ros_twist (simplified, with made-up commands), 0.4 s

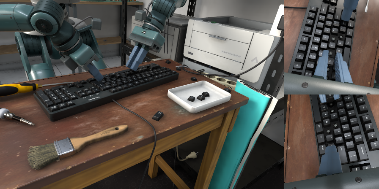R 428 -83 35, 1 57 -82, 100 -1 1, 0. L 448 30 53, 0 -57 -82, -100 2 -1, 15. Base. Camera 921 -359 289, -64 60 -49, 65 75 7

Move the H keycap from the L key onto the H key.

right_twist: {linear: {x: 0.000, y: 0.000, z: 0.000}, angular: {x: 0.00, y: 0.00, z: 0.00}}
right_gripper: {position: 0.000}
left_twist: {linear: {x: -0.001, y: 0.000, z: -0.022}, angular: {x: 0.00, y: 0.00, z: 0.10}}
left_gripper: {position: 0.011}
cmd_vel: {linear: {x: 0.000, y: 0.000}, angular: {z: 0.000}}
